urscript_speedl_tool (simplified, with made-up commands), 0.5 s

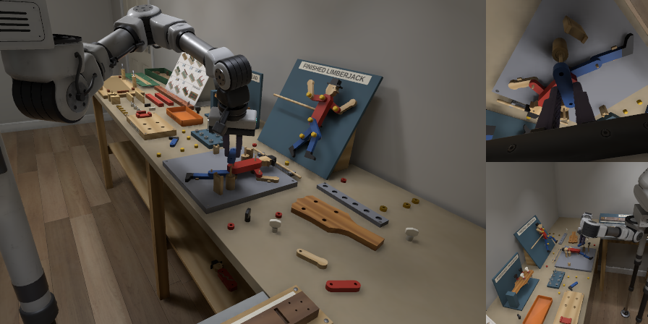R -10 329 761, 2 95 30, -100 0 9, 18. Base. Camera 440, 2 43 90, 100 -5 0

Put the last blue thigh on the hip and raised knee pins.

speedl(in_tool([0.008, 0.001, 0.033, 0.00, 0.00, 0.00]), a=5)
rq_move(254)
set_base([0.000, 0.000, 0.000])
